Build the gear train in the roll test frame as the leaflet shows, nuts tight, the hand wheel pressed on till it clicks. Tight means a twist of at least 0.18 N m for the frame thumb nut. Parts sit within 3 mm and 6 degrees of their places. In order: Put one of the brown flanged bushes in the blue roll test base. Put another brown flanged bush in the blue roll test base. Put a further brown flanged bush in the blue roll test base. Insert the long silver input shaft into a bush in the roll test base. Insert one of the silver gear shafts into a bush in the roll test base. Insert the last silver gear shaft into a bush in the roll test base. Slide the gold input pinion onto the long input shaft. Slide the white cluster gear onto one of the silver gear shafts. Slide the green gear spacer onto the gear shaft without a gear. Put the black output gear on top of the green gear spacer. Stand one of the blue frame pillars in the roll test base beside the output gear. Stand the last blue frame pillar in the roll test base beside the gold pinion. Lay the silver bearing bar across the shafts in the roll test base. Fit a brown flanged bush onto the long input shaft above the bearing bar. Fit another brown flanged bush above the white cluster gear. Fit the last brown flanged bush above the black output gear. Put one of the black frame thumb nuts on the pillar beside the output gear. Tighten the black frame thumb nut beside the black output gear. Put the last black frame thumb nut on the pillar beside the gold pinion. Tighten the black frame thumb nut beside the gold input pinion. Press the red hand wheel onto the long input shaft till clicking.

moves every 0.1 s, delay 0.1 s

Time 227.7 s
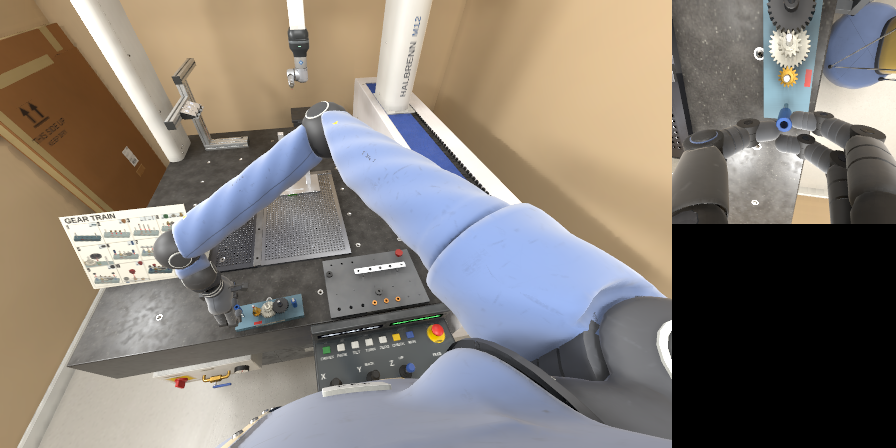C548 R414697329500600505520505402001t500484659i515516661m485500656e494565378

R500520498
R500516498t500507496i500491496
R500509498t500502499i500497499
Rt500499500i500501500m500501500
Rt500498500i500502500m500502500
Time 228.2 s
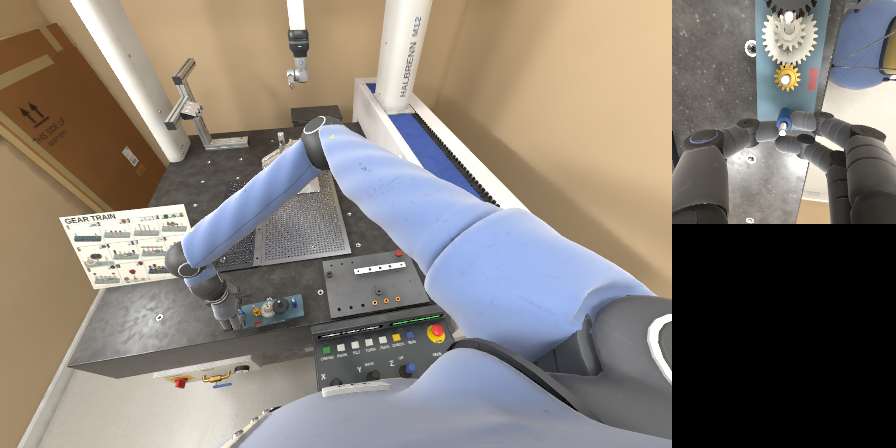C548 R414707329500600505520505402002t500484660i515516661m485500656e493572376

Rt500497500i500503500m500504500
Rt500496499i500504499m500505500
Rt500491499i500509499m500516501
Rt500494499i500505499m500516502
Rt500497500i500501500m500515503
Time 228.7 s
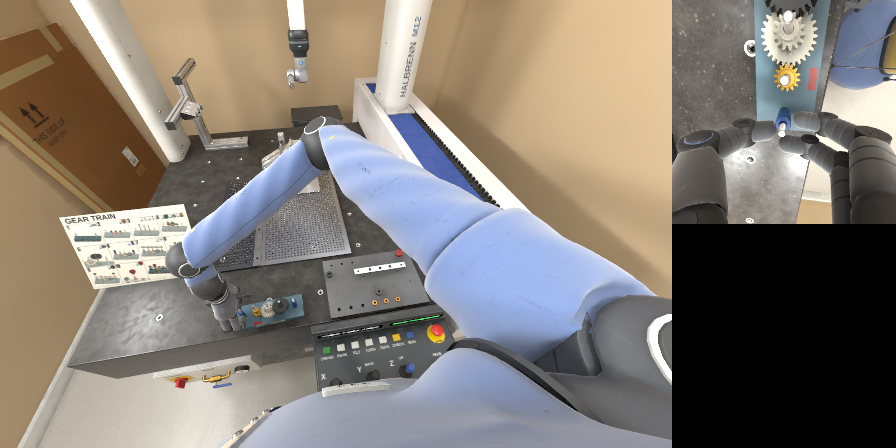C548 R414707329500600505520505402014t500478659i515521660m485507657e493572376

Rt500501500
hold
Rm500502501
hold
hold
R500486499499500500500
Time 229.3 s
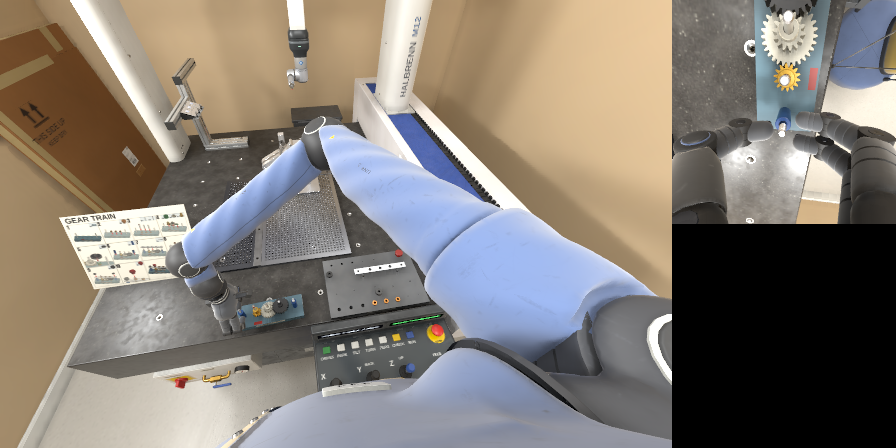C548 R414707329500600505520505402024t500476659i515523660m485522660e493572376

R503471501498500500500
R513461505497500500500
R526461509496500499500t500496500i500504500m500504500
R539473513e542480518
R548488517e549487518
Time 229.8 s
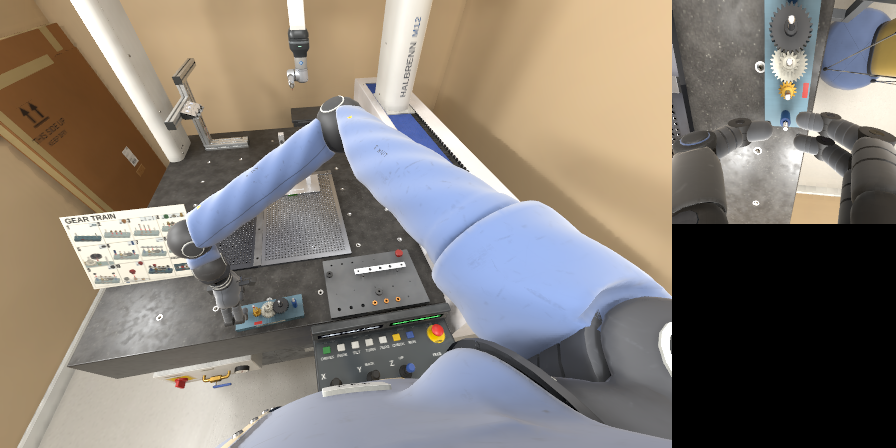C548 R421691332500600501520501402028t500474659i515524660m485524660e502563381

R552499519e551492516
R551502519m500501500
R551503518500501499500
R550504517
R551504517499501500500
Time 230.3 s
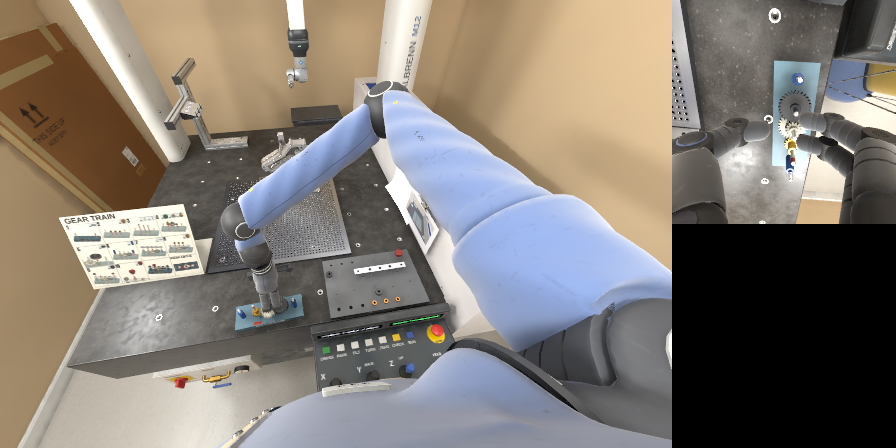C549 R449691342500600501520501402032t500472659i515526660m485526660e528558389

R551504518e558498504
R551503518500501499500e556494503
R550503518e556497500
R551503518e561497498
R551503518e561497495
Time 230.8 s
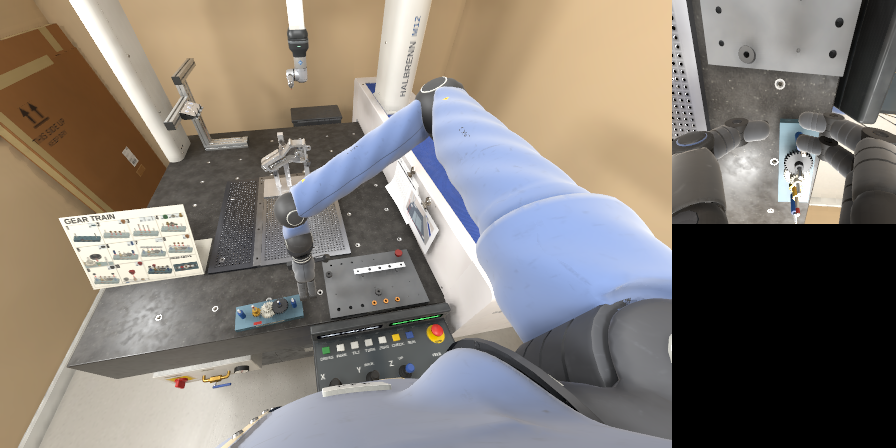C549 R476694352500600500519500402032t500472659i515526660m485527660e558557391

R551503518500501500500e560494492
R550504518
R550503518
R550503517
R550503518501501500500e557496481
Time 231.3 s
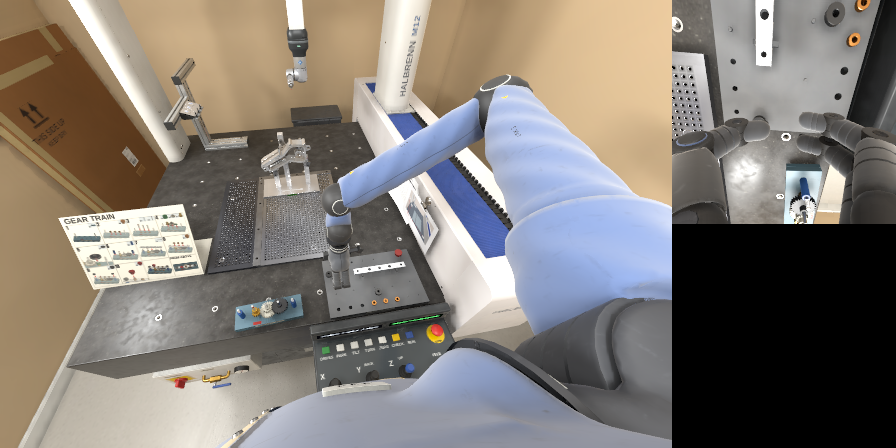C549 R504696362500600500518500402032t500472659i515526660m485527660e589555386

R550503518e555495479
R550502518500501499500e554496478
R549503518
R546504517e554512471
R541506514501501500500
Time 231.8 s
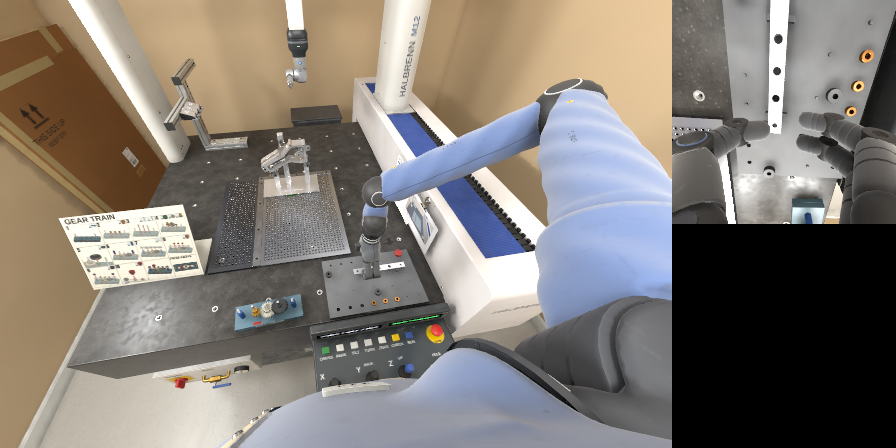C549 R530699372500600500517500401032t500472659i515526660m485527660e618553375

R533511511501501500500
R522517508
R511519504
R503516501
R500509499
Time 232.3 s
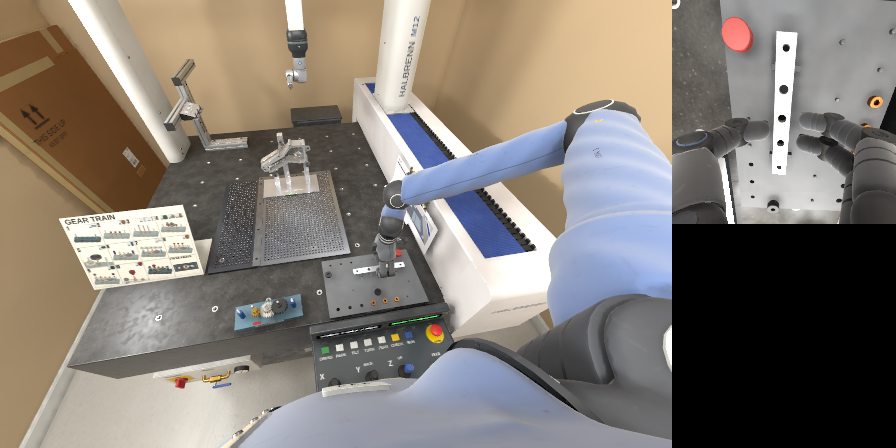C548 R543707377500600500516500401032t500472659i515526660m485527660e631559366

hold
hold
hold
R499499499
hold
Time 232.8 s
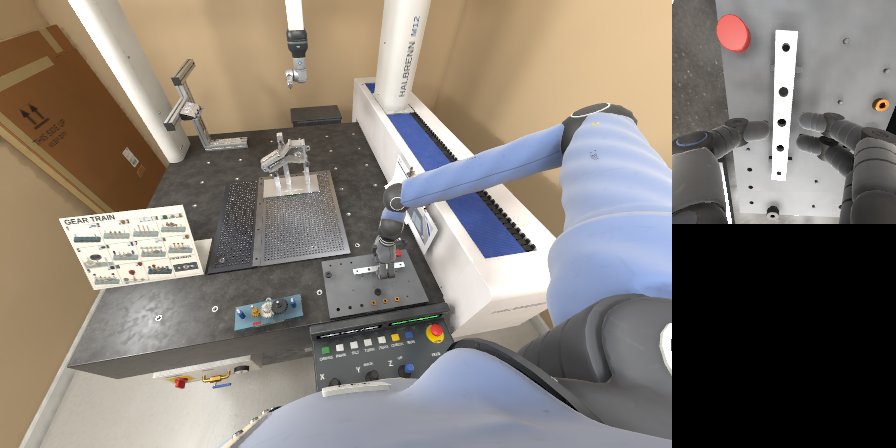C548 R544709377500600500516500401032t500472659i515526660m485527660e631561366

hold
hold
R499506499
R498513500
R498515500
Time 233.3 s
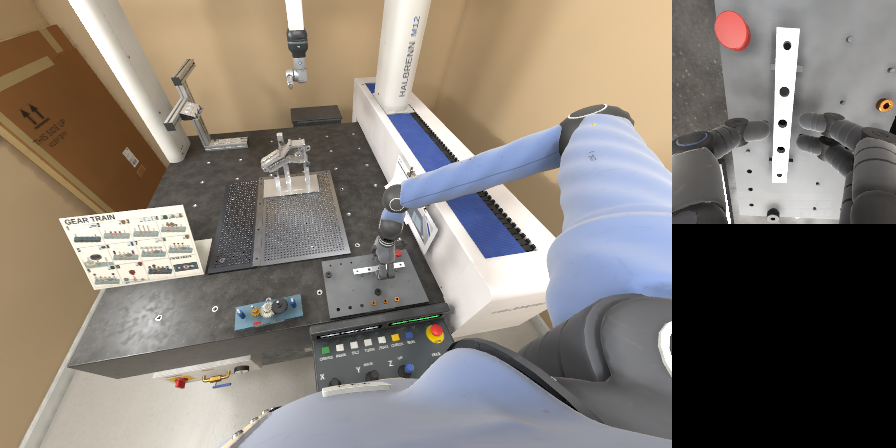C548 R544711377500600500516500401032t500472659i515526660m485527660e631562366

R498512500e496506502
R500507499
hold
R500499499
Rt500505500i500496500m500496500
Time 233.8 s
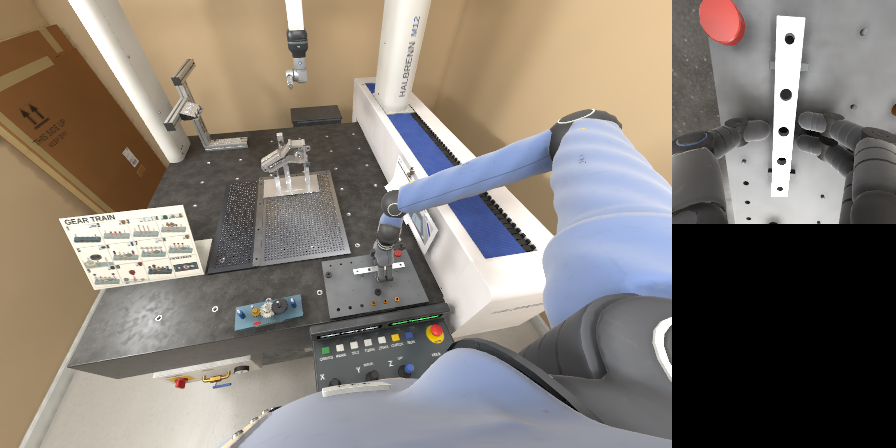C549 R543716377500600500516500401032t500472659i515526660m485526660e629564367

Ri500495500m500495500
R499499499t500505500
Rt500503500i500495500m500495500
Rt500499500i500495500m500495500
Rt500499499i500499500m500499500
Rt500503498i500498499m500498499
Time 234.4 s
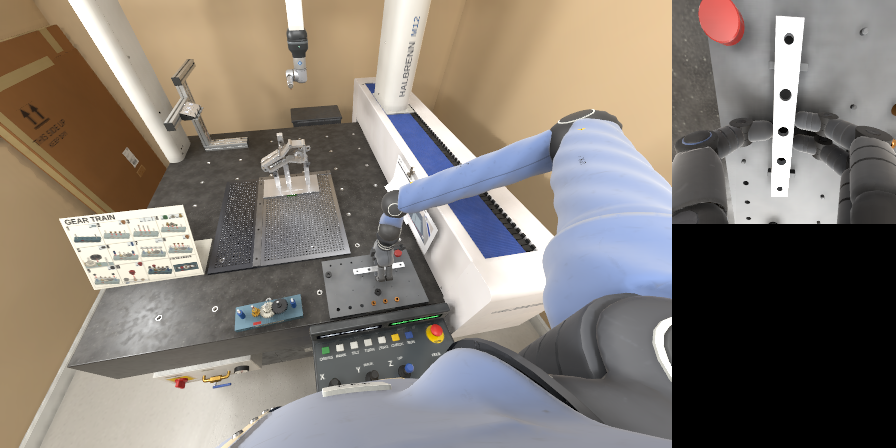C548 R543716377500600500516500401022t500476659i515520660m485520660e629565367

Rt500507497i500497498m500497498
Rt500508496i500496497m500495497
Rt500508496i500493497m500493497
Rt500508497
hold
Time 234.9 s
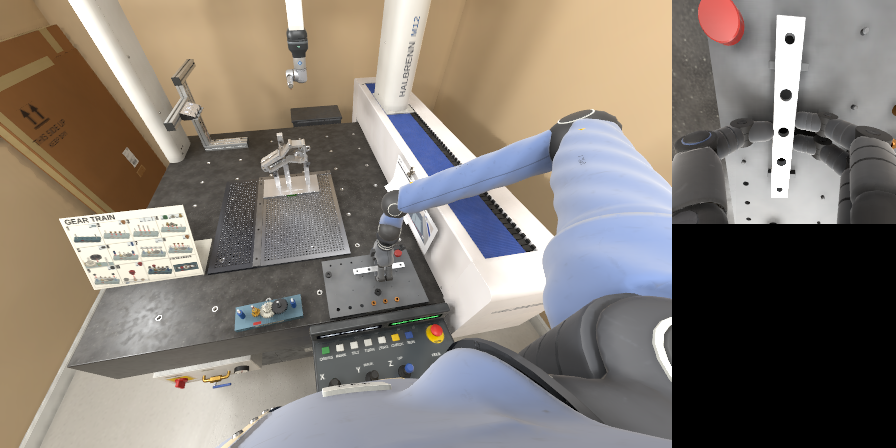C549 R543716377500600500516500401019t500478657i515520659m485520659e629565367

Ri500494498
R499496499
R499485499
R497473497
R485467492
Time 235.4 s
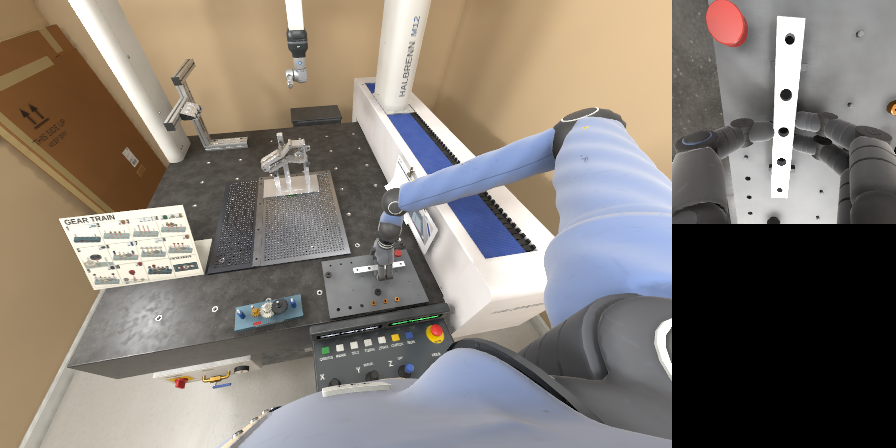C549 R543712377500600501516501401019t500478658i515520660m485520659e630564366

R470468486e481486513
R457477482
R451486480499499499500
R450492479
R450492478500499500500e453503522
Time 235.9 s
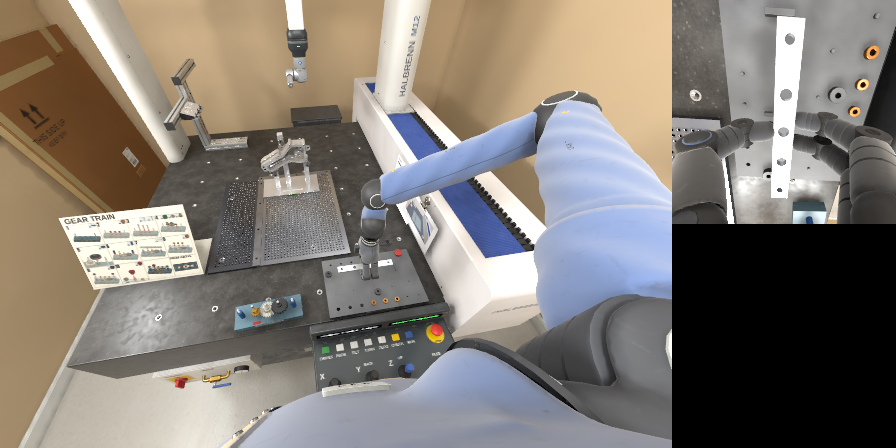C548 R524700370500600500516500401019t500478658i515520660m485520659e619558374

R451492478500499500500e453501521
R450491478e450503519
R450491477499499500500e448504516
R450491478e448502514
R450491479500499500500
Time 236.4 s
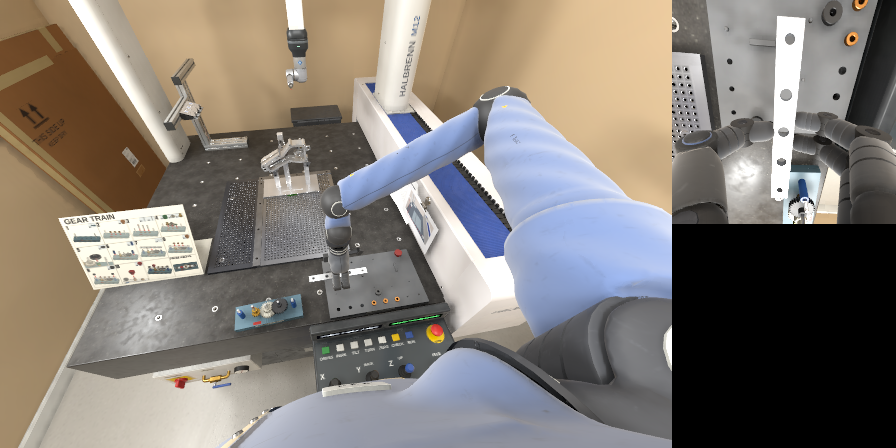C549 R498696359500600500518500402019t500478658i515520660m485520659e591560385

R450492478
R450492478500499500500
R450491479e446502505
R451492479e446499503
R450492478500499501500
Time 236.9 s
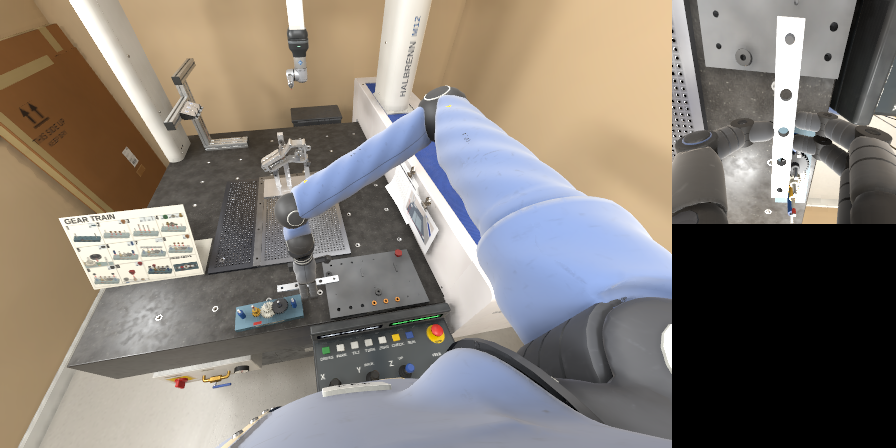C549 R472693348501600500519500402019t500478658i515520660m485520659e561561390

R450491478
R452492479
R454493480500499500500
R458495482e455501493
R466504485e464504493
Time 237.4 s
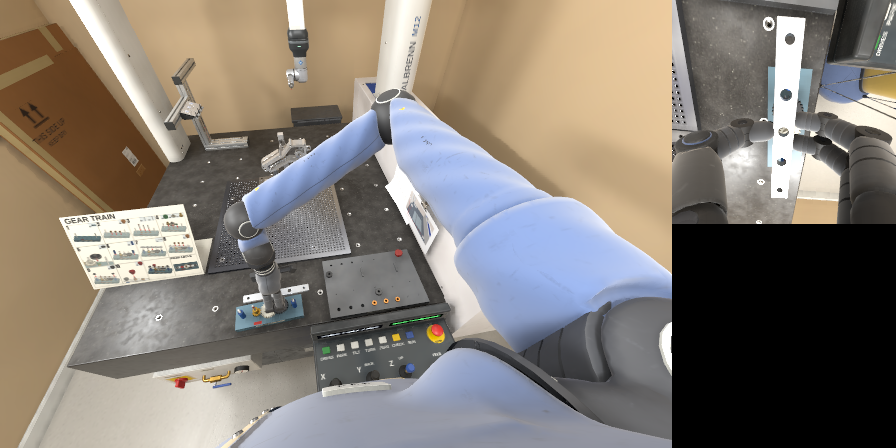C549 R447689338500600500521500402019t500478658i515520660m485520659e533563389

R476513489e475513493
R487517494
R495515497t500507497i500493496
R499508499
hold
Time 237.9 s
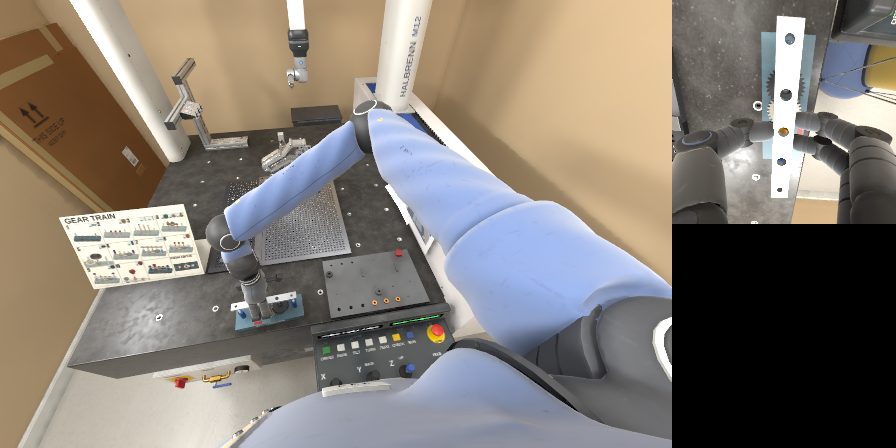C548 R438696334500600499520499402019t500478658i515520659m485520659e521567387

hold
hold
R500499498501500500500
R500499499
hold
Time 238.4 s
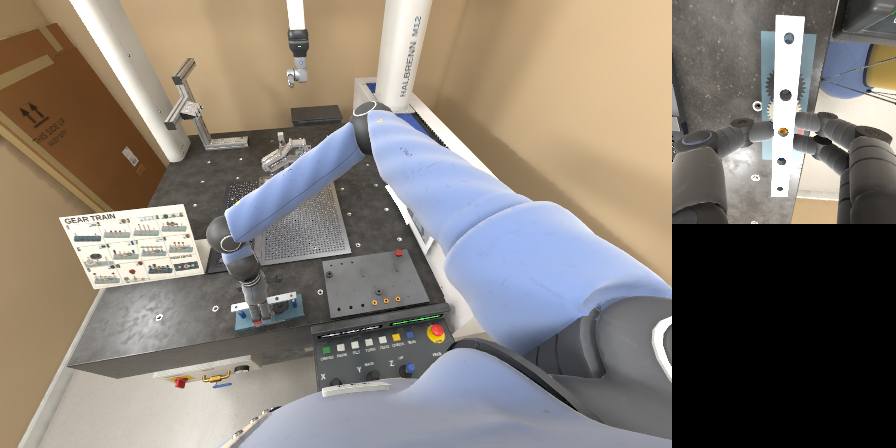C548 R438696334500600500521500402019t500478658i515519659m485520659e521568387

hold
hold
R499500498
R500501497
R500502497
R500503499
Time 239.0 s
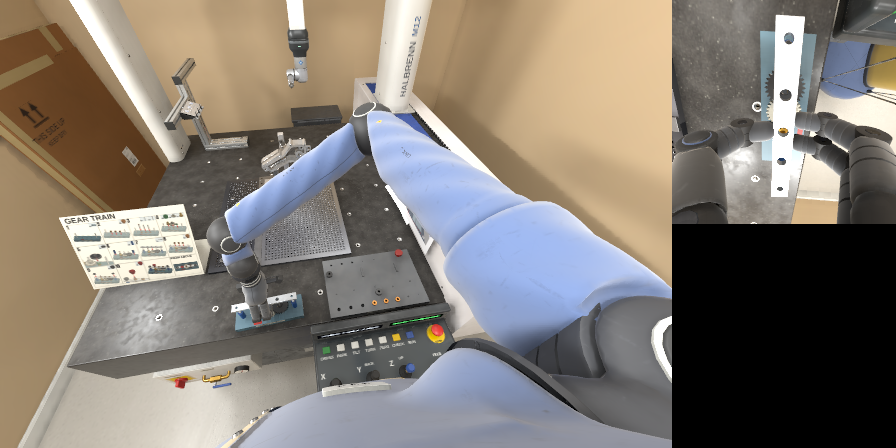C548 R438697334500600500521500402019t500478658i515519659m485520659e520568386

R499503499
R499503499
R499503499
R499503499
R499502499
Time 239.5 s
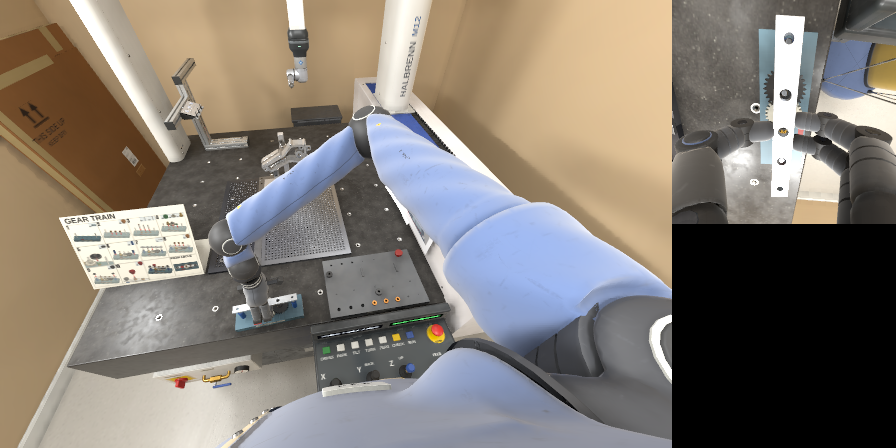C548 R438699334500600500521500402019t500478658i515519659m485520659e520570386

hold
R500500499
hold
R499500498
R499500498
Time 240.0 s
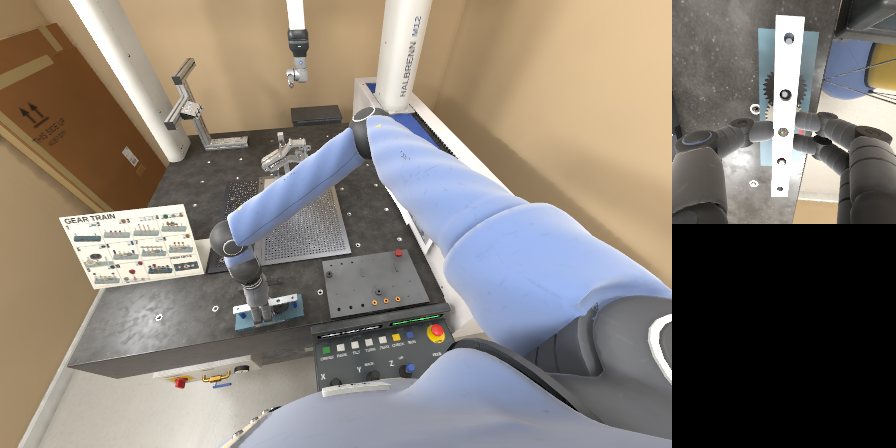C548 R438700334500600500521500402019t500478658i515519659m485520659e520571386

R499500499
R499500499
R499501499
R500502499
R500502499
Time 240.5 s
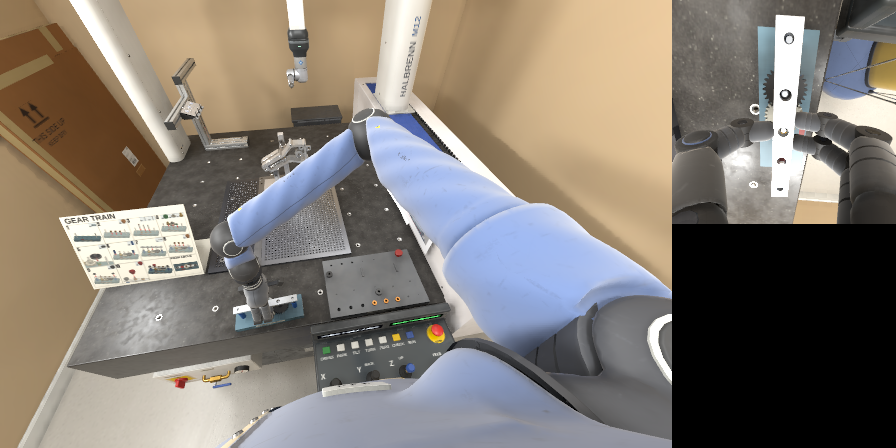C548 R438701334500600500521500402019t500478658i515519659m485520659e520572386

hold
hold
R499499498
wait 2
R500504499
R500510499t500505498i500495498m500495498
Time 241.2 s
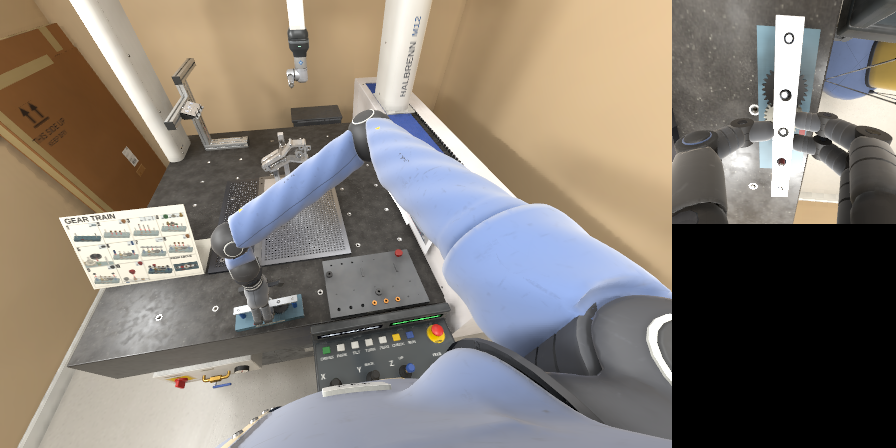C548 R438702334500600500521500402019t500478658i515519659m485520659e520572386

Rt500502499i500498499m500498499
R499501499t500499500i500501500m500501500
R499499499t500498500i500502500m500502500
Rt500497500i500503500m500503500
Rt500496500i500504500m500504500
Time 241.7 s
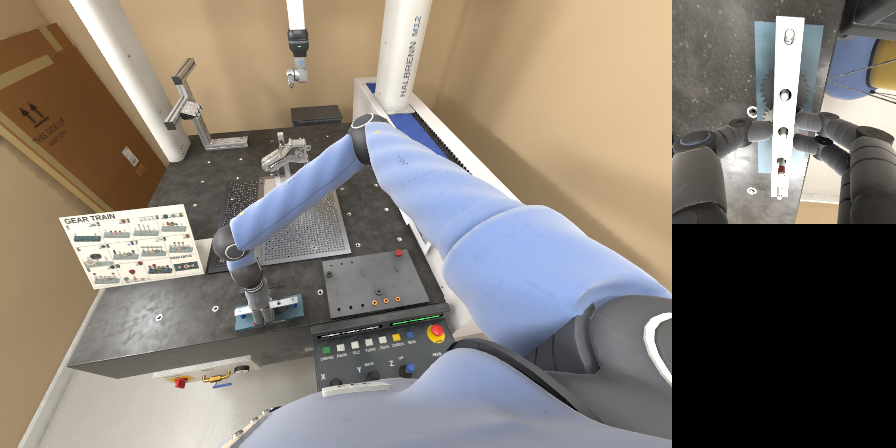C548 R438705334500600500521500402023t500476659i515521659m485521660e520574385

Rt500496500i500504500m500504500
Rt500498500i500503500m500503500
Ri500502500m500502500
hold
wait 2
R501485499
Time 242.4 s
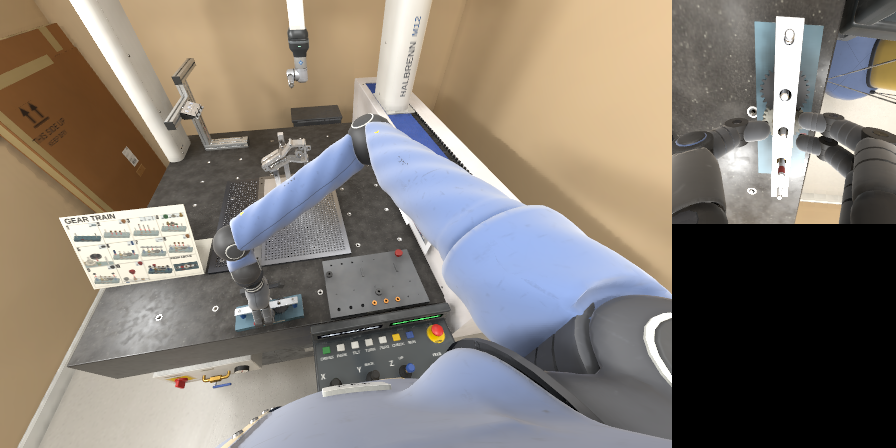C548 R438705334500600500521500402032t500472658i515526660m485526660e520575385

R504471499t500504500i500497500m500496500e507479505
R515465500500499500500t500503500i500499500m500499500e516474507
R525470500500496499500t500503500i500498500m500497500e525475509
R526481501500490499500t500501500m500499500
R523492501500484499500t500502499i500498500m500498499
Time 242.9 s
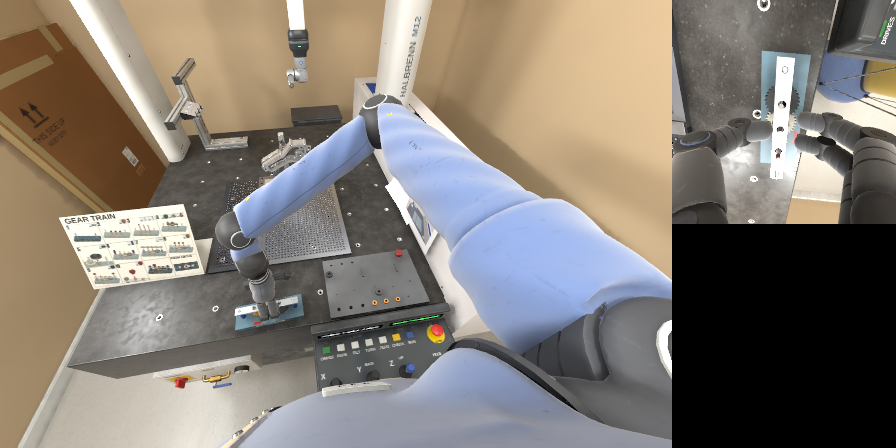C548 R446692335500600501525501403026t500475658i515524660m485524660e526565388

R527500501499481499500t500499500i500500501m500499500
R534502501499481499500t500501500i500498500m500498500
R540503502500482500500t500500501i500499500m500500501
R542503502500481500500t500502499i500498499m500498499e540496503
R542503502500481500500t500500501i500500501m500501500e541495502
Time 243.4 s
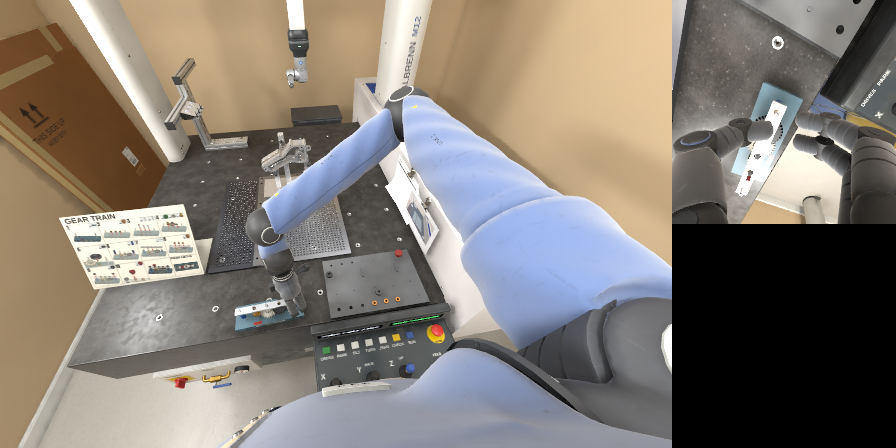C549 R464692336500600500556500417024t500476658i515523660m485522660e541561390

R542503502500481500500t500499500i500500501e542496500
R542504502500481499500m500501501e543497500
R542504503500481499500e545496499
R542503502500482500500
R542503502500482500500
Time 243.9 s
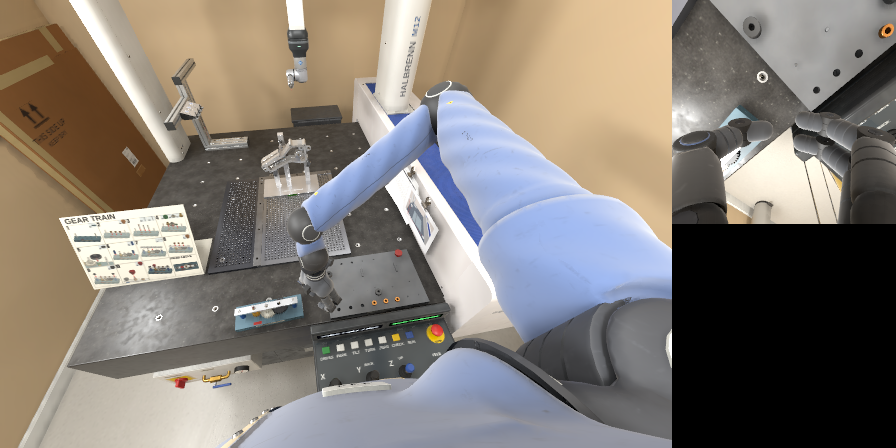C549 R486695338500600500582500442025t500476658i515523661m485523660e562559391

R543503502500481499500
R541503502500481499500
R541503502500481500500
R541503502500482500500e562512481
R542503502500482500500e564513477
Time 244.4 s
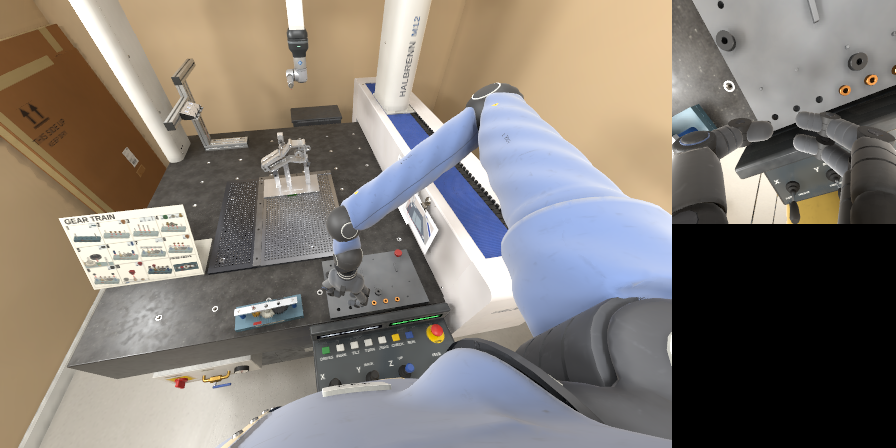C549 R509697339500600500597500474025t500475658i515522661m485523660e588558386

R542504502500481499500e559507478
R541503503501481500500e561510471
R541503502501481500500e563511467
R542503502500481500500
R541503503500481499500
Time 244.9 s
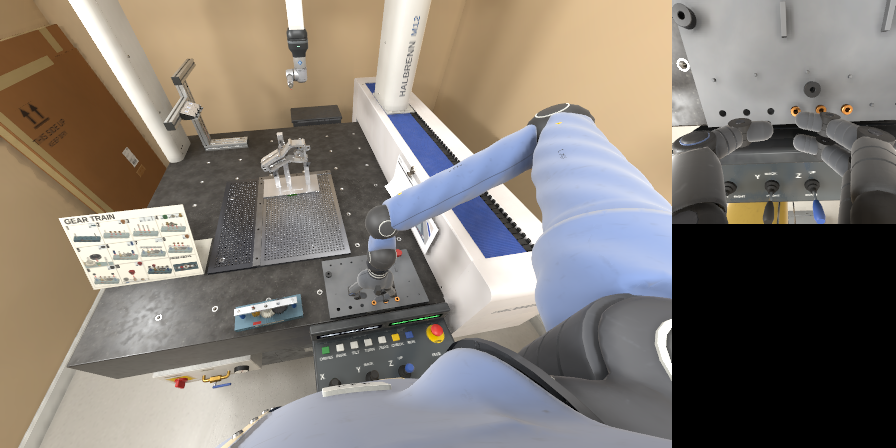C548 R532699341500600500600500509025t500475658i515522661m485523660e619564373

R541503502501482499500e555507460
R540503502501482500500e555508455
R531503501500482500500t500501500
R520504501500484500500
R516511501500491500500
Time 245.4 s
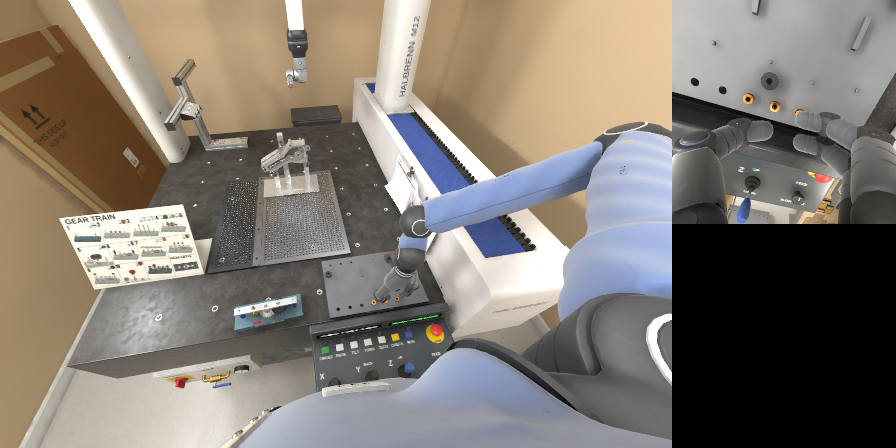C548 R551701343500600500591500542024t500476658i515522661m485523660e644565355

R517518501501497500500
R512519500
R505516498500500500500
R501509499
hold
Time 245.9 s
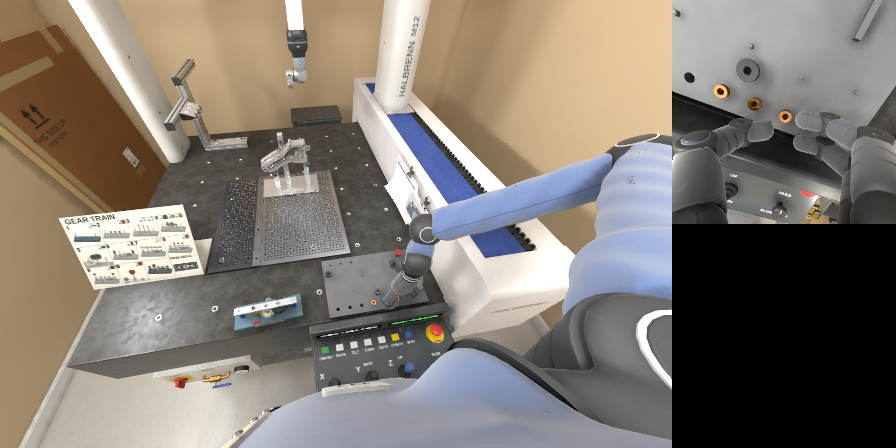C548 R557710343500600500588500547024t500476658i515522661m485523660e650568349

hold
hold
R499499499
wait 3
R500503498
R501507498
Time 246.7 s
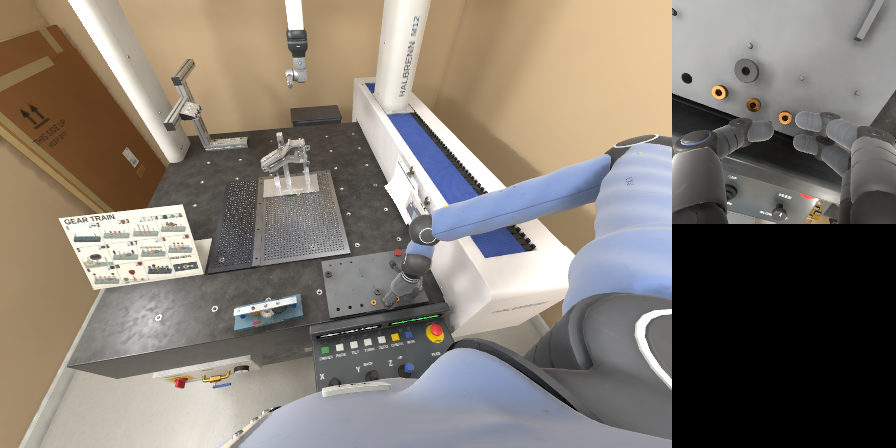C548 R557711343500600500588500547024t500476658i515522661m485523660e650569349

R501509499
R499507500
R499504499
hold
hold
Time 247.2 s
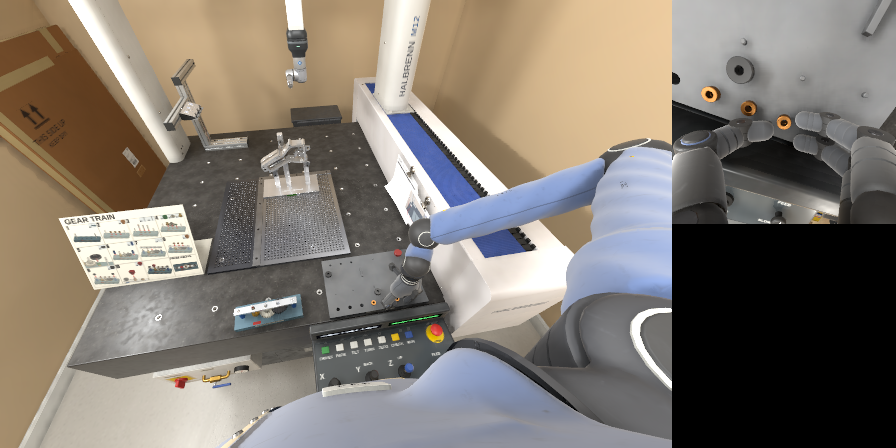C548 R558715343500600500588500547024t500476658i515522661m485523660e649571349

Rt500504500i500495499m500496500
Rt500505500i500494499m500495500
Rm500495500
Rt500503500i500495500m500495500
Rt500503500i500495500m500495500
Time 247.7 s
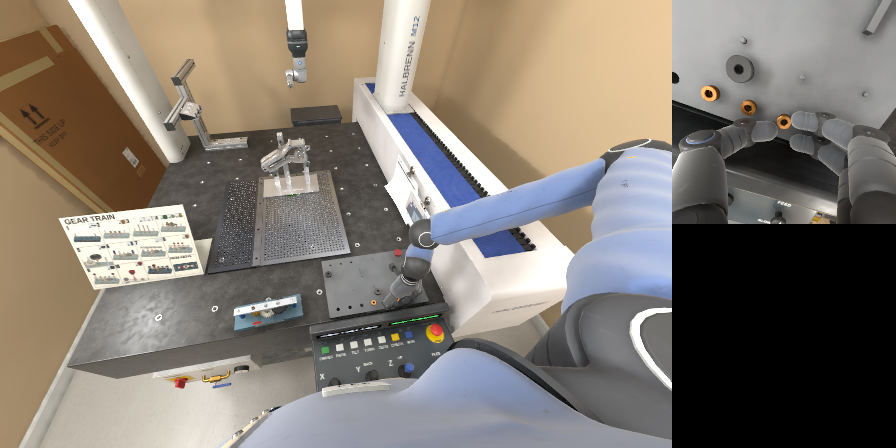C548 R558715343500600500588500547014t500481658i515517660m485518660e649571349

Rt500503500i500495500m500495500
Rt500499500i500501500m500495500
Ri500501500m500495500
Rm500495500
Rt500501499i500499499m500500499
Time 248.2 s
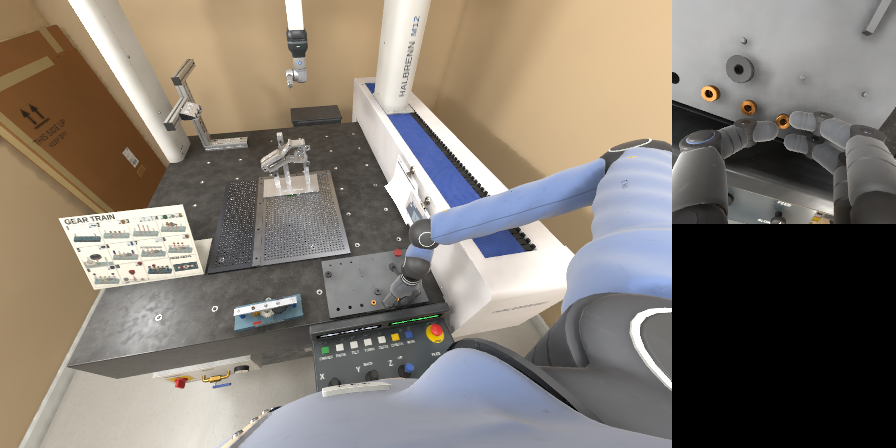C548 R558715343500600500588500547009t500481659i515516660m485511660e649571349

Rt500503499i500497499m500500499
hold
hold
hold
R499495499t500503499m500499500
R499490499i500497499
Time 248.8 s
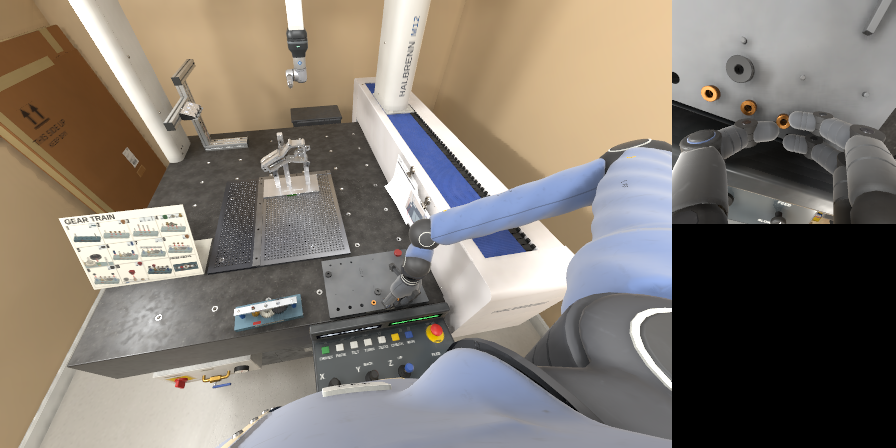C548 R558715343500600500588500547008t500482658i515515660m485510660e649571349

R499482499e503488498
R497475498i500496499m500499500e502485499
R488472498500503499500e496489506
R478475497500507499500t500503498m500499499e487495514
R468482496500512500500t500504498i500495498m500499499e476499522
